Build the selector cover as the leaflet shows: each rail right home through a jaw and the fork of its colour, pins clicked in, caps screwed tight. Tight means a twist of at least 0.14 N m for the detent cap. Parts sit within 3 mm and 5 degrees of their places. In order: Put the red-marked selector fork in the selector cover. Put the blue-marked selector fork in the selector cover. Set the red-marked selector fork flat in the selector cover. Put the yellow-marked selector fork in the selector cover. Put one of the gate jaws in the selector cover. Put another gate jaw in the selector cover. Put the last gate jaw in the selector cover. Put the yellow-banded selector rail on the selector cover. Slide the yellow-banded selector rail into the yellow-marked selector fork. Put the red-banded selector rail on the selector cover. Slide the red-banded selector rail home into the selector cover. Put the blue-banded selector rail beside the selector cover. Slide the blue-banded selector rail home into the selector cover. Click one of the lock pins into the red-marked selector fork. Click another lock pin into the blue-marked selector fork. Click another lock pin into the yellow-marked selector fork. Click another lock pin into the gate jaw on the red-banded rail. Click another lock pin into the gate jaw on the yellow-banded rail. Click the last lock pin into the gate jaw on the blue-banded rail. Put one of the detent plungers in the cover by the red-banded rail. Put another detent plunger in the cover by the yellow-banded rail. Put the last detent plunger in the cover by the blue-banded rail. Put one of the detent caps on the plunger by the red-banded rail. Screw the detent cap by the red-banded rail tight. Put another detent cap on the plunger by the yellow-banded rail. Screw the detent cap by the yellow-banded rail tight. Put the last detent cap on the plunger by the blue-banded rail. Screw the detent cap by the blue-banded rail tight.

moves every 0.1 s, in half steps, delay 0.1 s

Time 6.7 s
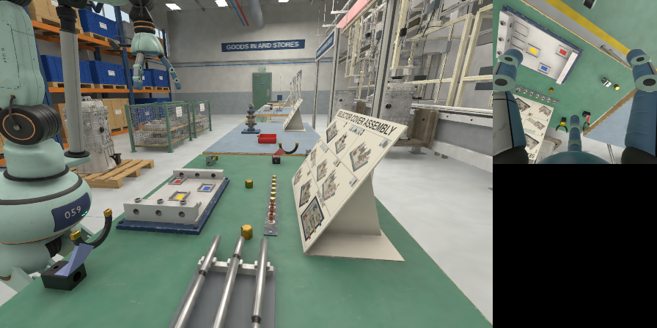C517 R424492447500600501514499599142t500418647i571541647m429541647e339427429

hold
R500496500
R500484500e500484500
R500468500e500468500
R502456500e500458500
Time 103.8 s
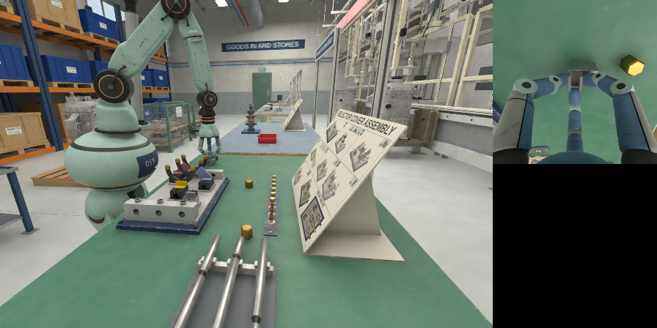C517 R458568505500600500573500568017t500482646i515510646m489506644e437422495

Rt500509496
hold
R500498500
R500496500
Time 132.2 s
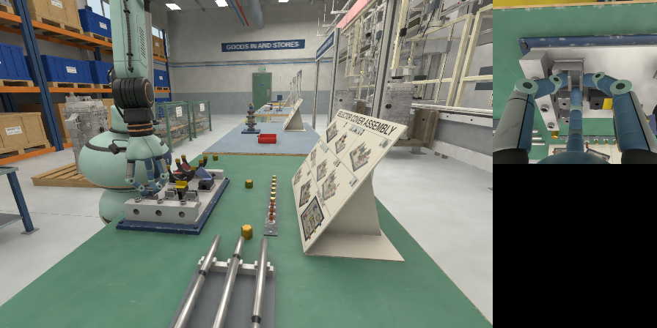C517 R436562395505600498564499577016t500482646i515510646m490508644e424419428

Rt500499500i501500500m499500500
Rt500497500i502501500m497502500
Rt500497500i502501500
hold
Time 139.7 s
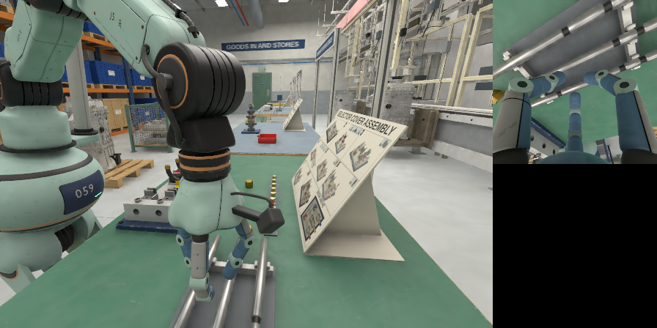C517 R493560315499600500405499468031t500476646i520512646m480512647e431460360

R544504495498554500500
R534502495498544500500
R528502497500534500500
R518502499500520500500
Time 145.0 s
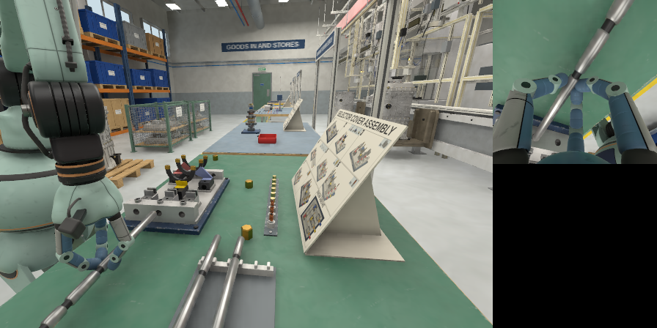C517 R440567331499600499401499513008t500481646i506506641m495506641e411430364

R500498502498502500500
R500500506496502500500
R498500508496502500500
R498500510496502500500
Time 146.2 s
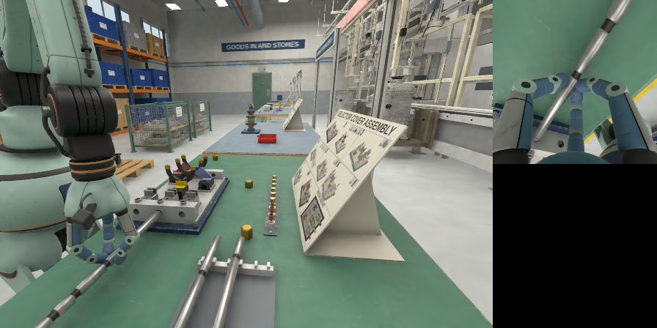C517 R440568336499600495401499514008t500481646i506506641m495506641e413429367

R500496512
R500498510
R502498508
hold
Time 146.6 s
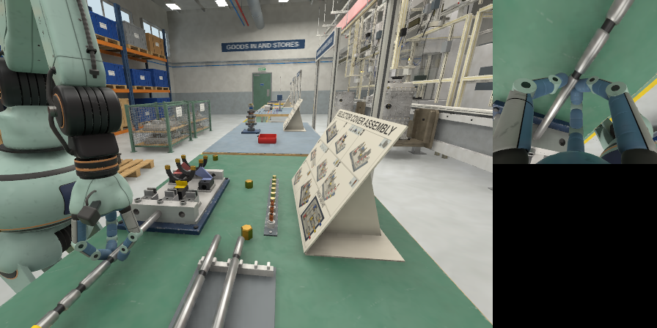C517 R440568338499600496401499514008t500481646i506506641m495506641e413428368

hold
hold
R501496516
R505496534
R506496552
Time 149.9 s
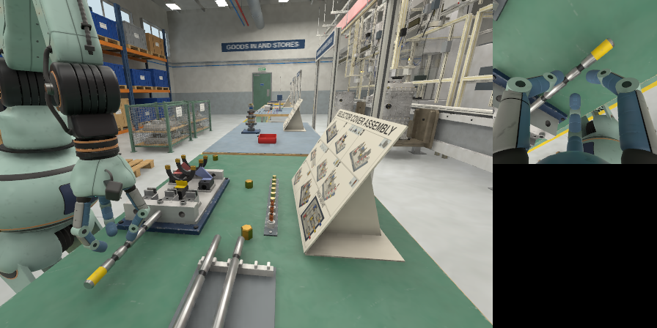C517 R441560334500600499403500476036t500474646i523513647m478513647e408425367

R494532446500478500500
R497540470500488500500
R498534488
R500522498
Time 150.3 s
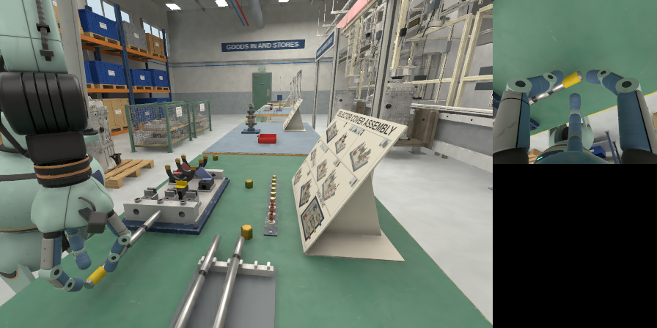C517 R440566323500600501407500462036t500474646i523513647m478513647e410432360

R500510500
hold
hold
Rt500506500i495497500m506496500
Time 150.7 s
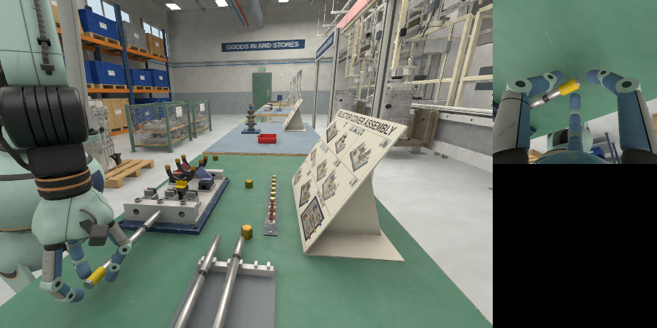C517 R440568323500600500407500462036t500474646i523513647m478513647e411433359

Rt500504500i497498499m503498499
Rt500510496i487492494m513492494
Rt500505500i496498500m505497500
Rm502499501
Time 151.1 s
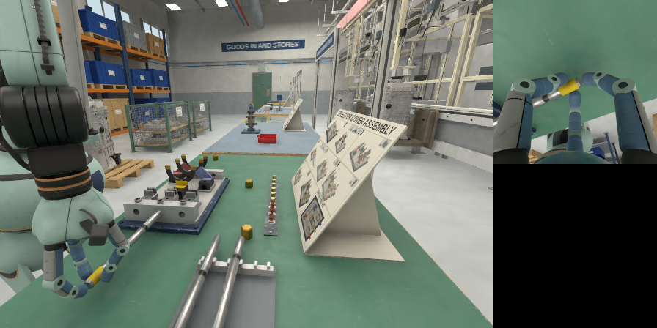C517 R440568323500600500407500462017t500482645i514508644m487508644e411433359

Rt500499500i500500501m500499500
Rt500508495i488493493m512493492
Rt500514492i481489488m518489488
R500500504t500510495i487493492m513492492
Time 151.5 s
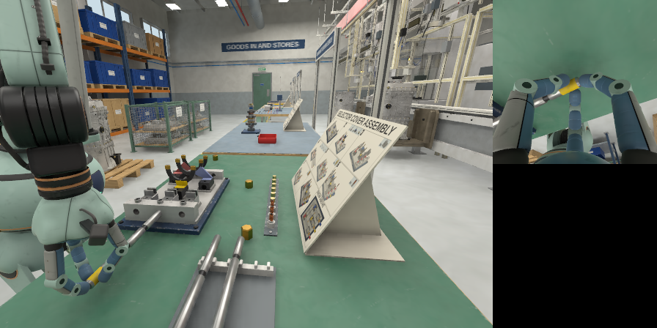C517 R440568323500600500407500462012t500484644i512507644m490507643e411433359

R503498522t500511495i486492491m511491493
R507498540t500513494i483490489m513489491
R508498552498498500500t500515492i481489486m516487488
R508498558t500517491i478487484m518485486
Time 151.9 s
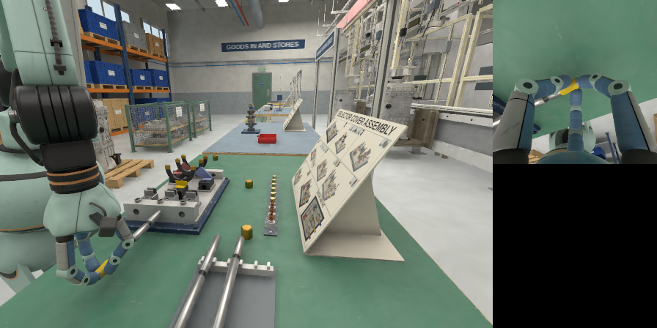C517 R441568330500600500407500462011t500485644i511507644m490508643e412431363

R508500560t500517490
R508500560i479488484
R508500558
R508500558
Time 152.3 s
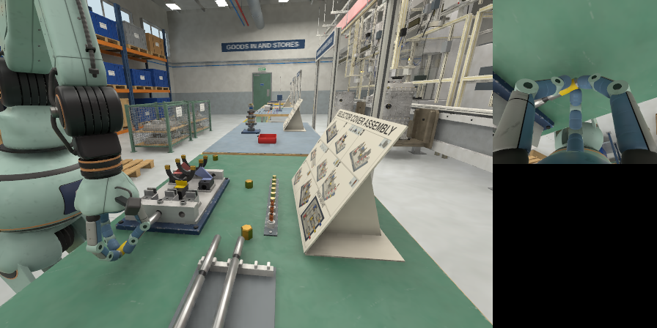C517 R443568343500600499408500462010t500486643i510507644m490507643e414428370

R508500558
R508502560
R508502558
R508502558t500516491i480487484m518484485
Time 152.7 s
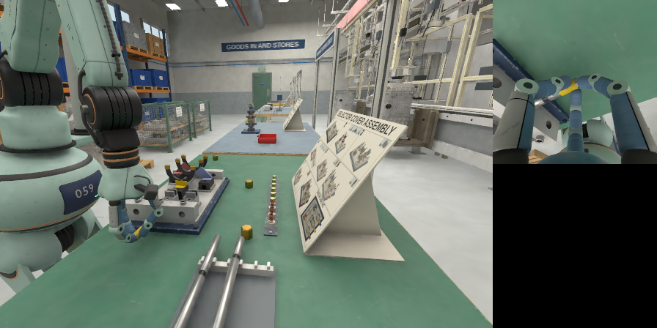C517 R444568356500600499408500462010t500486643i510507644m490508643e416426377

R508502556
R508502554
R507502540
R505502528
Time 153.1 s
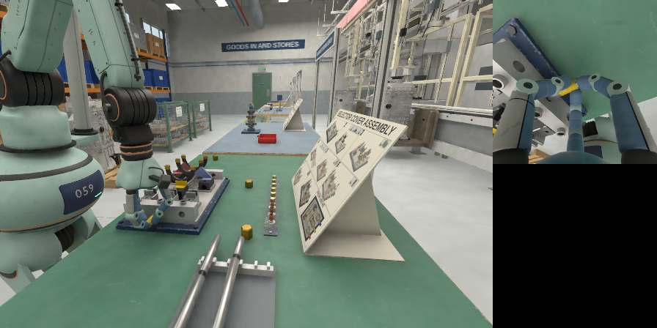C517 R446568366500600499408500462010t500486643i510506643m490507643e417425383

hold
R500502508t500515492m517482486
hold
hold
R500500502500500500500
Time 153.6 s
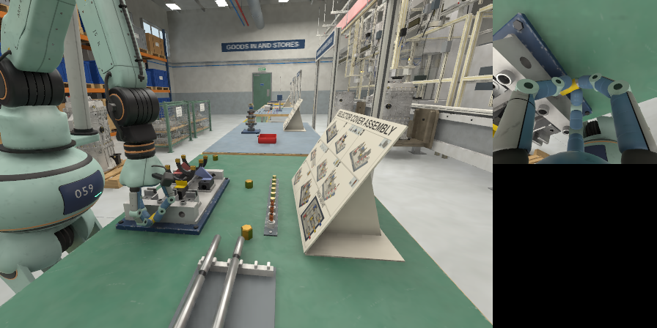C517 R446568367500600499407500462010t500487643i511507644m491508643e418425383

hold
Ri479487483m516481485
hold
R500500502
hold
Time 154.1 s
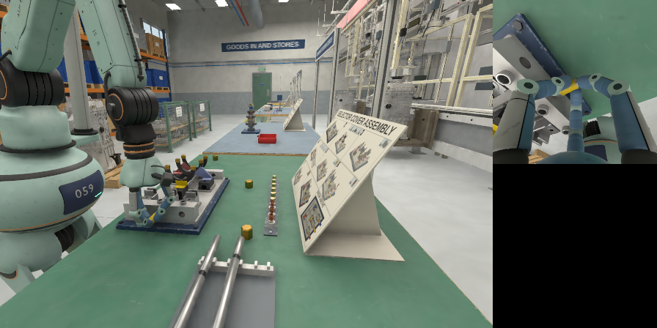C517 R446568367500600499407500462010t500486643i511507643m490508643e417425383

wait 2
Ri480488485m517483486
Rt500507496i490494493m508492494
Rt500499500i501500500m500500501
Rt500498500i502501500m498501500
Rt500497500i502501500m497501500
hold
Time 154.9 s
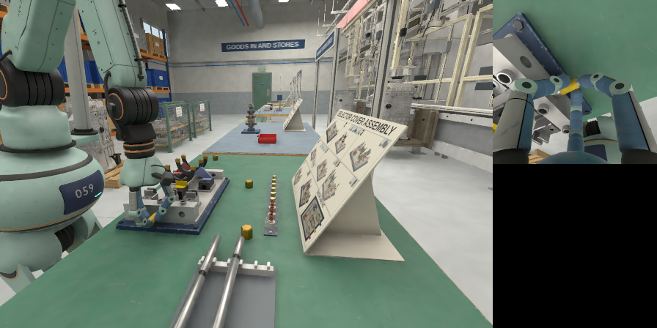C517 R446568367500600499407500462016t500483644i514508644m489509643e417425383

hold
Rm499500500
hold
R502488500i500500499
R504470504
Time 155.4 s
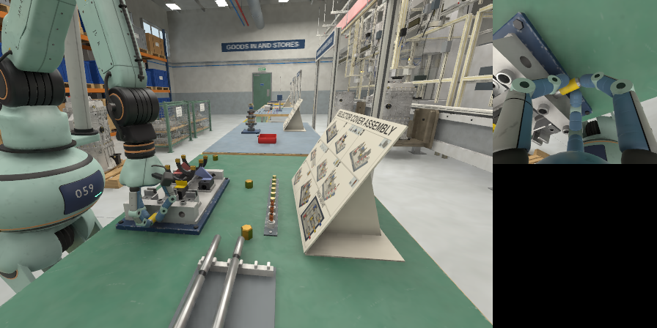C517 R446567367500600499407500462018t500482644i514509644m487509643e417424384

R516458489500504500500t500501500
R535456461500512500500t500498502i504502502m496502502
R558468430502520500500t500496502i505503502m494502502
R575488410502524502500t500495502i505503502m494502502
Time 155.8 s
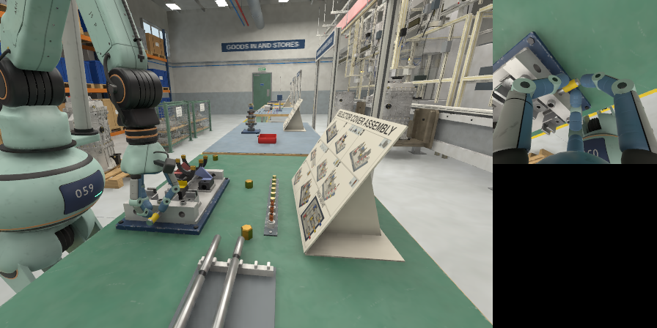C517 R453558360500600500405500470023t500480645i517510645m484511645e414422383

R583502401500526502500i504502502
R583506399498526500500t500498501m497501501
R583506399498526500500t500498501
R581506405498526500500
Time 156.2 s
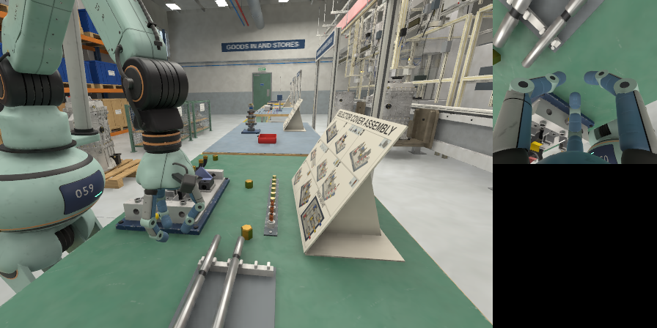C517 R471559339499600500401499489031t500477647i520512646m480512646e422434372

R575508410498524500500
R567506420498522498500
R556504432498518498500
R546504443498514500500
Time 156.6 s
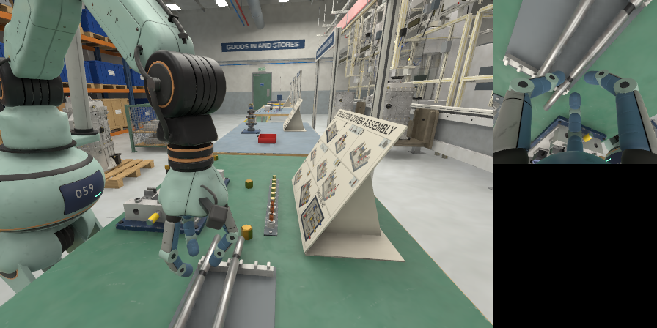C517 R486560321498600500400498505032t500476647i520512647m480512646e428450363

R533504459498510500500
R525504473498508498500
R515502484498506498500
R506500494
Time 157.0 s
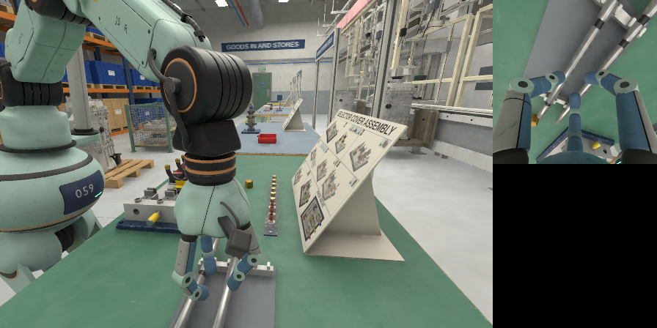C517 R492560315498600500401499512032t500476647i520512647m480512646e430459360

hold
R500500500
Rt500499500i501501500m499501501
R496510500t500493500i506504500m494504501
R492526500502502498500m494503500
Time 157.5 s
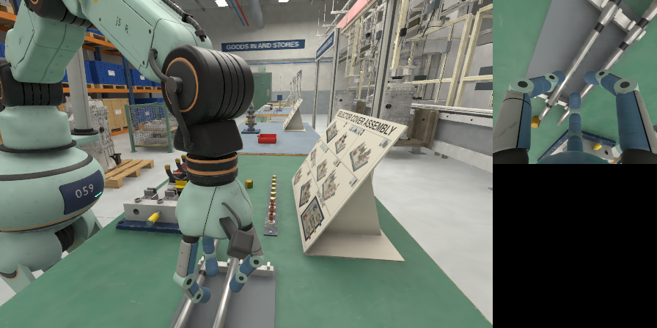C517 R492561314499600499401499512036t500474647i522513647m478513647e430459360

R494540500502502496500
R496546500i502501500
R498540500
R500530500
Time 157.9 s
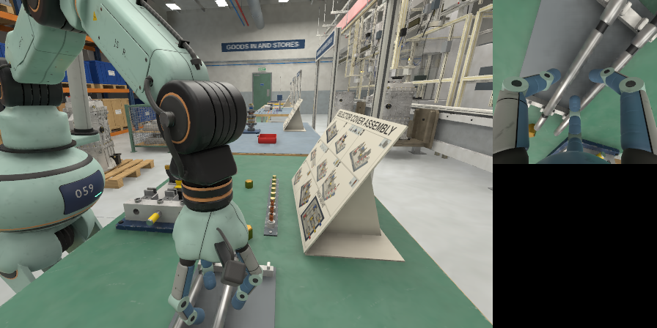C517 R491570314500600501401500513045t500469647i526516647m474515646e431463358

R500516500
hold
hold
R500500500t500502500i499499500m501500500
Rt500513500i490494500m510494500
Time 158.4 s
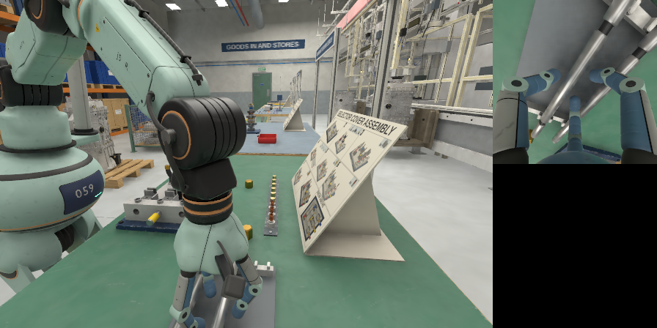C517 R491572314500600500401500513046t500469647i526516647m473515646e431464358

hold
Rt500513500i489494500m511494500
Rt500503498i497498499m503498499
Rt500508496i493496496m507496496
